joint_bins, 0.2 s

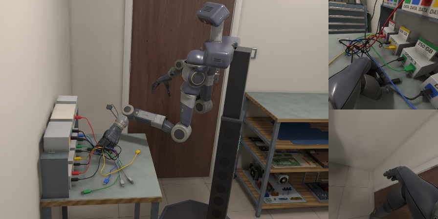R joints 27 5 -3 128 14 -98 -17, 390 -279 134, 0 0 -100, 100 0 0, 96, tips 15 -12 123, 21 106 124, 4 106 125, -13 107 122, -28 104 102. L joints 32 11 -32 86 -45 -79 132, 498 400 26, 61 27 -74, 41 -91 0, 11, tips 15 -29 125, 15 -65 125, 6 -44 74, -10 -40 66, -21 -39 59. Torso joints 661. Base. Camera -224 1760 834, 26 -90 -36, -95 -30 8

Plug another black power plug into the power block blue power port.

128 128 128 128 128 128 128 255 128 128 128 128 128 128 128 128 128 128 128 128 128 128 128 127 136 129 115 131 133 129 29 128 128 128 128 128 128 128 128 128 128 128 128 128 128 128 128 128 128 128
